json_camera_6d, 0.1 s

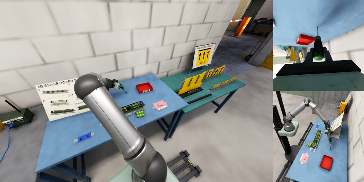R -149 -53 912, 42 2 91, -85 -35 40, 32. Base. Camera 713, 0 -75 -66
{"arm": {"position": [-0.149, -0.053, 0.912], "rotation": [-0.323, 0.938, 0.127, -0.848, -0.347, 0.402], "gripper": 0.032}, "base": [0.000, 0.000, 0.000]}

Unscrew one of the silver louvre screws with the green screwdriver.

{"arm": {"position": [-0.149, -0.054, 0.912], "rotation": [-0.405, 0.912, -0.062, -0.848, -0.349, 0.399], "gripper": 0.029}, "base": [0.000, 0.000, 0.000]}
